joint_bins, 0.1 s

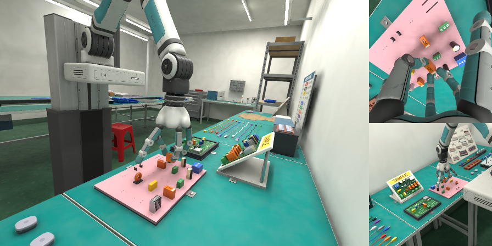R joints 13 49 98 0 33 -13, 592 -121 69, 0 0 -100, 100 -1 0, 27, tips 0 -21 146, 107 -34 135, 13 18 146, -12 17 146, -102 -33 138. Torso joints 781. Base. Camera 850 -523 275, -47 86 -22, 86 50 9

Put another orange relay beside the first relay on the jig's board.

120 125 135 128 124 136 19 128 128 128 128 128 128 128 128 128 128 128 128 128 128 128 128 128 128 128
